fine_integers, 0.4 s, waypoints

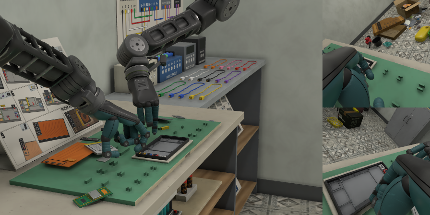R 158 -128 52, -9 -7 -99, -55 84 -1, 0, tips 21 44 81, 18 48 125, 6 43 74, -10 40 66. L 139 68 45, -13 3 -99, 55 83 -5, 24, tips 17 -20 107, 17 -74 107, 7 -44 74, -10 -41 66. Base. Camera -336 1023 419, 37 -90 -24, -93 -38 -1
15830,-12823,5205,8628,-29096,559,0,2134,4385,8064,1755,4776,12456,584,4347,7441,-976,4012,6608,13882,6750,4453,-8704,-28825,176,2351,1668,-2028,10651,1656,-7383,10735,654,-4377,7402,-968,-4060,6569,0,0,0

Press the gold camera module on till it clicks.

15068,-6425,5126,-728,-30055,-47,0,2130,4396,8070,1755,4762,12465,586,4346,7430,-970,3993,6649,13915,13378,4119,850,-29723,1253,2360,1660,-2008,10656,1686,-7334,10815,653,-4378,7413,-968,-4016,6518,0,-11,0
